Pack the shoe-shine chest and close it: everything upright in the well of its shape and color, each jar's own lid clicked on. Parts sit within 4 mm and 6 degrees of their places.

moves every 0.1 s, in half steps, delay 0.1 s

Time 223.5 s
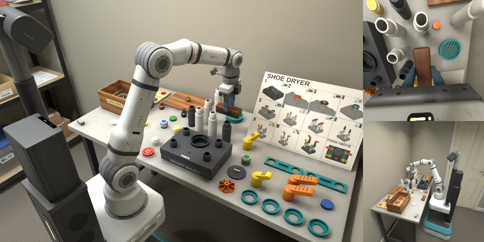C533 R545653507500600500560499580039e473575449

R396438545
R372468555
R362488558
R359500560
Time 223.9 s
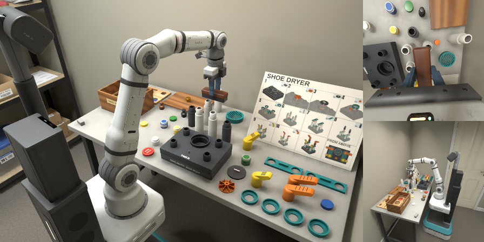C533 R525642516500600499560500580039e461571447

R357502561501498502500
R357504561
R357508561
R357512561
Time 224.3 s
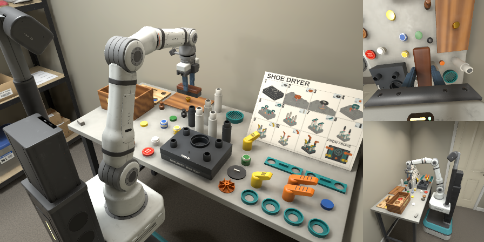C533 R496642528501600500559500581039e452570447

R357516561
R359518560
R358522563501498502500
R358522563
